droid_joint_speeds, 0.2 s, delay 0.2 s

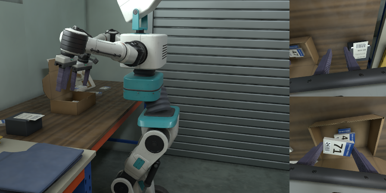R joints 102 20 -102 104 -96 83 -78, 464 -59 132, 24 -8 -97, 30 95 -1, 94. L joints 115 64 -102 130 -89 84 -115, 403 249 196, 26 0 -97, 0 100 0, 40. Torso joints 330. Base. Camera -255 1376 483, 20 -95 -25, -98 -21 3

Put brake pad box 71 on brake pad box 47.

[-0.10, -0.02, -0.05, -0.07, -0.10, -0.13, -0.19, 0.28, 0.00, 0.01, 0.00, 0.01, 0.00, 0.00, 0.00, 0.69, 0.000, 0.000, 0.000, 0.00]
